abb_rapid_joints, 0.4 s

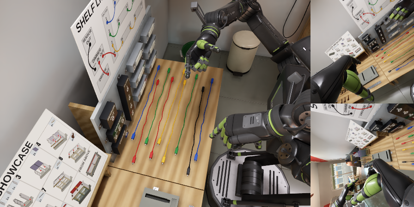R joints 121 31 -85 95 -32 30 -74, 402 113 530, -35 90 28, 64 44 -63, 72, tips 15 -12 123, 16 105 124, 6 44 75, -10 40 66, -22 39 60. L joints 23 131 30 98 131 -94 26, 275 327 484, 0 0 -100, -100 0 0, 72, tips 15 12 123, 16 -105 124, 6 -44 75, -10 -40 66, -22 -39 60. Torso joints 350. Base. Camera 363 670 1066, 20 -56 -80, -96 -28 -5
T_ROB_R: MoveAbsJ [120.9,30.6,-84.7,94.8,-32.2,29.9,-74.5], vmax, fine, tool0;
T_ROB_R: g_MoveTo 72.0;
T_ROB_R: Set_thumb [15.1,-12.3,123.0];
T_ROB_R: Set_index [15.6,105.5,123.8];
T_ROB_R: Set_middle [5.9,44.0,74.8];
T_ROB_R: Set_ring [-10.2,39.7,66.3];
T_ROB_R: Set_little [-21.6,39.0,59.8];
T_ROB_L: MoveAbsJ [22.5,130.9,30.2,97.9,130.6,-93.6,25.7], vmax, fine, tool0;
T_ROB_L: g_MoveTo 72.0;
T_ROB_L: Set_thumb [15.1,12.3,123.0];
T_ROB_L: Set_index [15.6,-105.4,123.8];
T_ROB_L: Set_middle [5.9,-43.9,74.8];
T_ROB_L: Set_ring [-10.1,-39.8,66.3];
T_ROB_L: Set_little [-21.5,-39.0,59.6];
Set_torso [349.5];
Set_base [0.0,0.0,0.0];

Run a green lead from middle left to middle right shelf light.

T_ROB_R: MoveAbsJ [106.8,38.6,-77.4,105.3,-15.3,1.0,-54.6], vmax, fine, tool0;
T_ROB_R: g_MoveTo 71.9;
T_ROB_R: Set_thumb [14.9,-12.0,123.1];
T_ROB_R: Set_index [15.8,105.6,124.2];
T_ROB_R: Set_middle [5.8,43.3,75.0];
T_ROB_R: Set_ring [-10.4,39.8,66.9];
T_ROB_R: Set_little [-20.7,39.2,59.6];
T_ROB_L: g_MoveTo 71.9;
T_ROB_L: Set_thumb [15.0,12.0,123.1];
T_ROB_L: Set_index [15.8,-105.6,124.2];
T_ROB_L: Set_middle [5.9,-43.9,74.6];
T_ROB_L: Set_ring [-10.2,-39.9,66.3];
T_ROB_L: Set_little [-21.0,-39.4,59.2];
Set_base [0.0,0.1,0.0];
